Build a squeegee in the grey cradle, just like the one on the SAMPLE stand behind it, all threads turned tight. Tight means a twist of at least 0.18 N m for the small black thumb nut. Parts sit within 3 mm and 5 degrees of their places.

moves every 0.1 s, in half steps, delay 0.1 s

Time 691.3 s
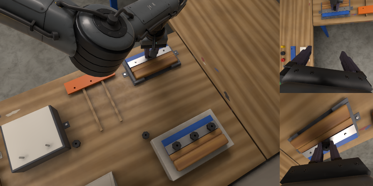C568 R519665358500600500400500501024e486567299 L494615427529591471406521472094e414546490

R501500498500542500500
R501500498500542500500
R501500498498544499500
R501500498498544499500
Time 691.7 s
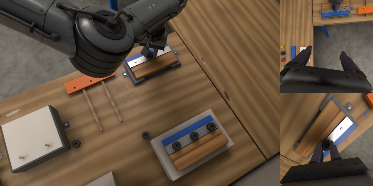C568 R519665358500600500404500528024e485568299 L494615427529591471406521472094e414546490

R501500498500542500500
R500500500500500500500
hold
hold
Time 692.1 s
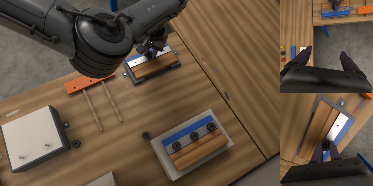C568 R519665358500600500407500537024e485569299 L494615427529591471406521472094e414546490

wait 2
R500500500500500500500
R500500500500510500500
R500500500500524500500
R501500498500532500500
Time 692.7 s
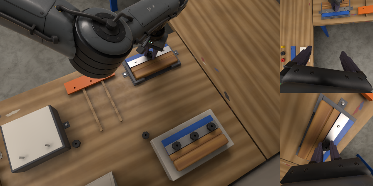C568 R519665358500600500410500543024e485569299 L494615427529591471406521472094e414546490

R501500498500528500500
R501500498500518500500
hold
hold
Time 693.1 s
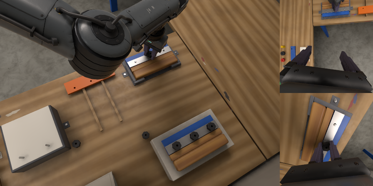C568 R519665358500600500416500554024e485570299 L494615427529591471406521472094e414546490

R501500498500504500511
hold
hold
hold
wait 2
